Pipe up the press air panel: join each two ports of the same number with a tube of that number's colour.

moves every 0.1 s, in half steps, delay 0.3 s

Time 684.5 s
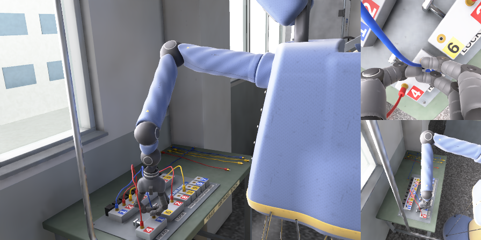C516 R464680535493599512600507503000t500490656i515508657m485501658e494526605

hold
hold
hold
hold
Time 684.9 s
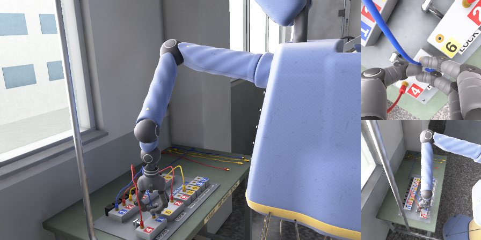C516 R464678535493599512600507503000t500491659i515508660m485501659e495524605

hold
Rt500504496i500497498m500501498
Rt500495499i500506500m500511500
Rt500488501i500512501m500518501
Rt500487501i500513501m500516501
hold
Rt500497500i500503500
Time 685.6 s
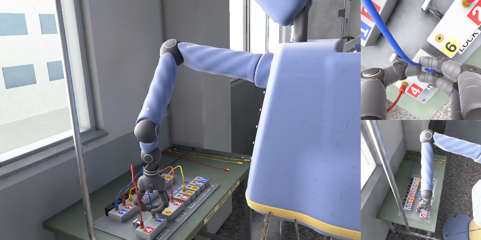C516 R465678535493599512600507503003t500486658i515513659m485510659e495524605

hold
hold
hold
R501496496
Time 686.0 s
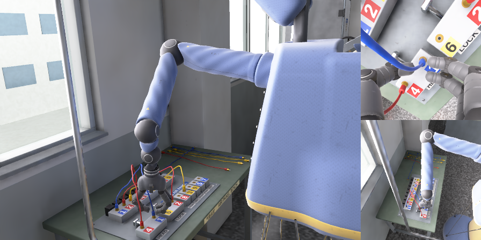C516 R465678535493599512600507503020t500478659i515521660m485520660e495524605

R507488487
R512482479e496486487
R517482474
R517486474
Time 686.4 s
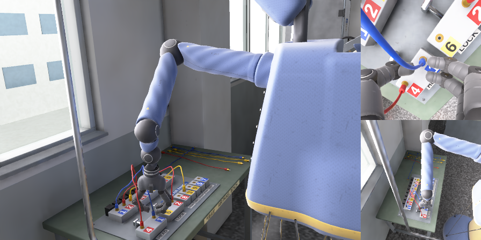C516 R465677534493599512600507503020t500478659i515521660m485520660e495524605

R511492482
hold
hold
hold
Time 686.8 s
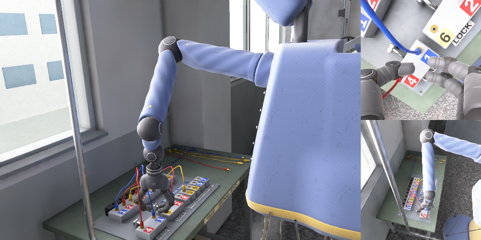C516 R468675529493599512600507503020t500478659i515521660m485520660e493521602

hold
hold
R501498496
hold
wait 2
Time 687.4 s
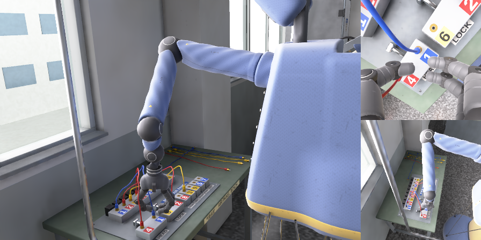C516 R468675529493599512600507503020t500478659i515521660m485520660e493521601

R494504508t500503499i500499500
R487508519t500506498i500497499m500497499
R484510524t500503500i500499500m500499500
R486510523t500504499i500497499m500497499
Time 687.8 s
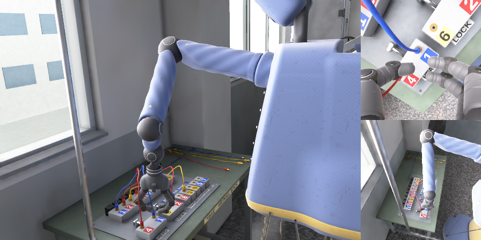C516 R467675530493599512600507503019t500478659i515521660m485520660e494522602

R493506513t500506497i500495498m500495498
Rt500499500i500499500m500499500
R499498496502500499500t500497502i500500501m500500501
hold
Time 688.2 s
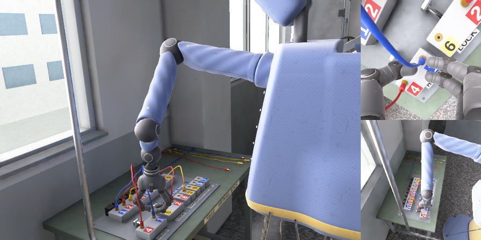C516 R465678535493599512600506503010t500484657i515517659m485517659e495524605

Rm500501501
hold
hold
Rt500505500i500495500m500495500
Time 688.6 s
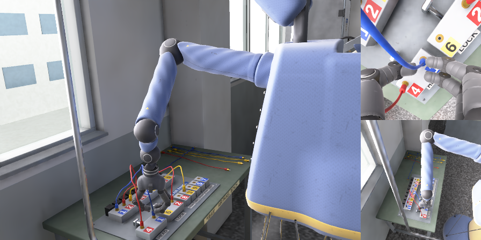C516 R464678535494599513600506503013t500482659i515517660m485517660e495524604

R501496497
Rt500505500i500495500m500495500
R501498497t500504500i500495500m500495500
Rt500503500i500495500m500495500
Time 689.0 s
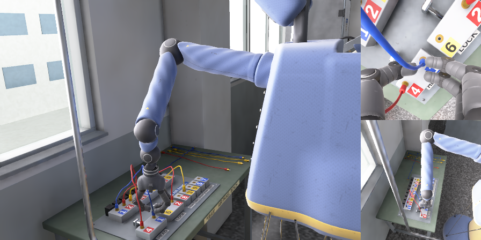C516 R464678535493599513600506503006t500485659i515514660m485514660e495523604

Rt500504500i500495500m500495500
Rt500504500i500495500m500495500
Rt500505500i500494500m500495500
Rt500501499i500499499m500499500
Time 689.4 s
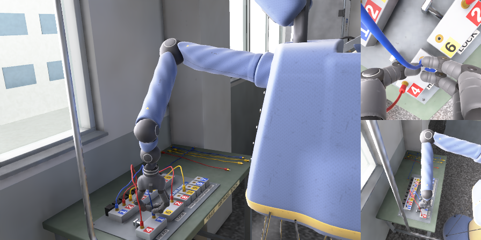C516 R464678535493599513600506503000t500489659i515510660m485509660e495523605

R501500497t500505496i500495497m500497498
R501504497t500508494i500492495m500495497
R501508497t500510493i500490495m500493496
R501510497t500510494
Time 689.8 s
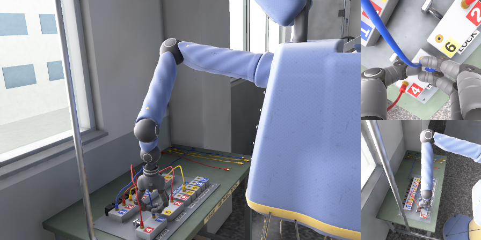C516 R465678535493599513600506503000t500490659i515509661m485505660e495523605

R501514497
R501516497
R501516497
R503516497
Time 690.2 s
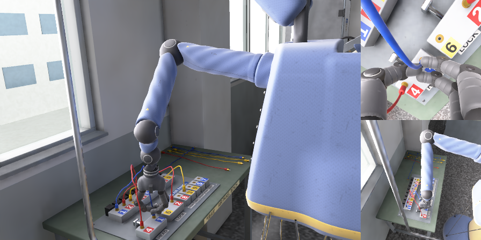C516 R464679535493599513600506503000t500491658i515508659m485502658e494525604

Rt500509496
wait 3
R505518496
R505522496
R503526497i500491498
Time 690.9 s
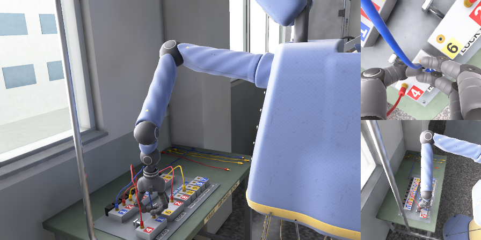C516 R464680535493599513600506503000t500491657i515508658m485502658e494525604

R503528497e500542513
R505530496m500497499e505554524
R505532496e505552522
hold
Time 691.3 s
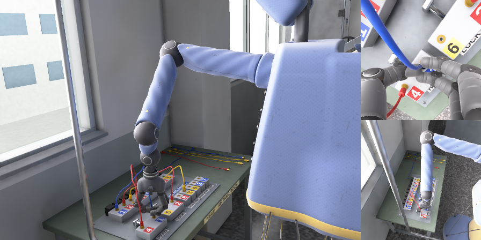C516 R464680535493599513600506503000t500491655i515508657m485502657e494528605

hold
hold
R507516496
R507504496
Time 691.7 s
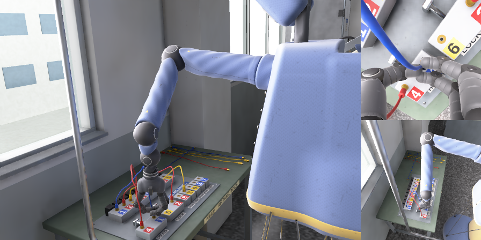C516 R464681535493599513600506503000t500491654i515508656m485501657e495531608

R505496496
R505490494
R505490494
R503492497
R501492497
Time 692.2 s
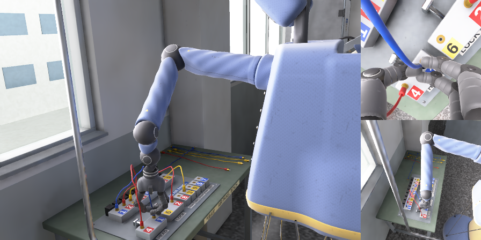C516 R464679535494599513600506503000t500491657i515509659m485502658e496529608

R501492497
R501492497
hold
Rt500509494i500490495m500496497
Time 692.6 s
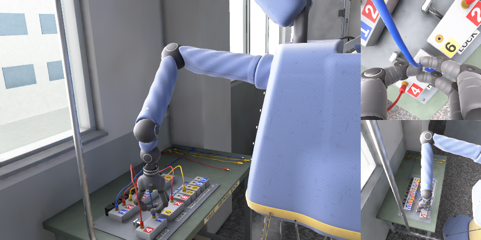C516 R464678535494599513600506503000t500491659i515509660m485502659e496529608

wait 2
Rt500504496i500495497m500501499
Rt500494499i500505499m500511501
Rt500487501i500511499m500517501
Rt500486501i500512499m500515501
Rt500491500
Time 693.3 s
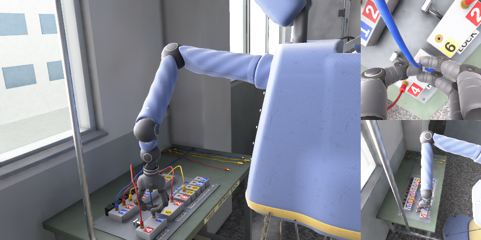C516 R464677535493599512600506503000t500490659i515510661m485505659e496528608

Rt500497499i500503500m500504500
hold
hold
hold
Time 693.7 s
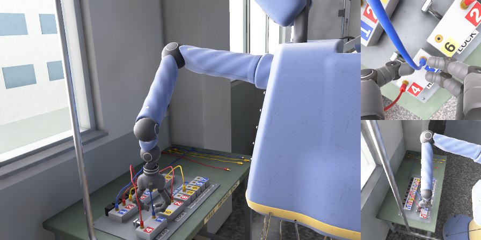C516 R464677535493599513600506503020t500478659i515521660m485520660e496528608

R503496495
R511488482
R522474468
R537448465
R554424471e513442502
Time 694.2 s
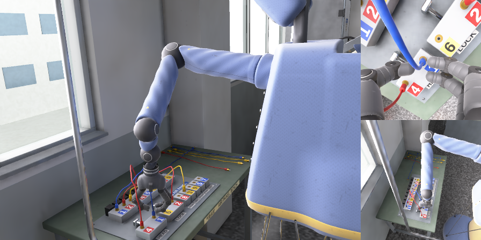C516 R465676534493599513600506503020t500478659i515521660m485520660e496528608

R568412491494498495500e540432534
R574412515489496493500
R569428541484496490500
R562444558482496489500
